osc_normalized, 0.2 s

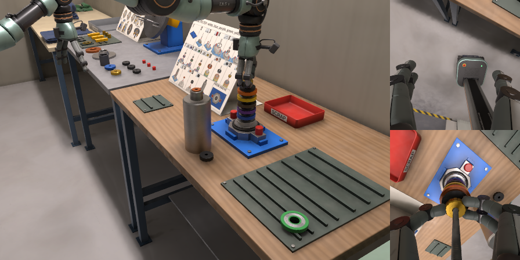R 660 -341 173, 0 0 -100, -95 -30 0, 21, tips 0 -20 128, 12 18 130, -12 18 129. L 458 259 179, 0 0 -100, 0 -100 0, 126, tips 0 75 145, 12 -74 147, -12 -74 147. Base. Camera -168 -852 550, 66 58 -48, 64 -76 -3

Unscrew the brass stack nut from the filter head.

[-0.005, 0.000, -0.001, -0.002, 0.008, 0.643, 0.90, 0.000, 0.002, 0.004, 0.000, -0.018, -0.009, 0.000, -0.006, 0.001, 0.000, 0.000, 0.000, 0.000, 0.000, 0.000, -1.00, 0.000, 0.000, 0.000, 0.000, 0.000, 0.000, 0.000, 0.000, 0.000, 0.000, 0.000, 0.000]
